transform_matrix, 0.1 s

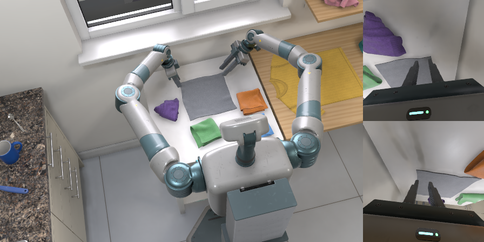R 759 -125 842, 0 62 -79, -100 0 1, 33. L 754 121 842, 0 -22 -97, 100 0 0, 33. Base. Camera -530 254 2536, 52 -5 -85, -22 -97 -8
right matrix: -0.007 -1.000 -0.004 0.759 -0.787 0.003 0.617 -0.125 -0.617 0.007 -0.787 0.842; gripper: 0.033
left matrix: 0.004 1.000 -0.004 0.754 0.975 -0.005 -0.223 0.121 -0.223 -0.003 -0.975 0.842; gripper: 0.033
base: 0.000 0.000 0.000

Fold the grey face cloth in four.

right matrix: -0.008 -1.000 -0.014 0.758 -0.872 0.000 0.490 -0.127 -0.490 0.016 -0.872 0.847
left matrix: 0.002 1.000 -0.014 0.752 0.985 -0.005 -0.171 0.122 -0.171 -0.014 -0.985 0.846
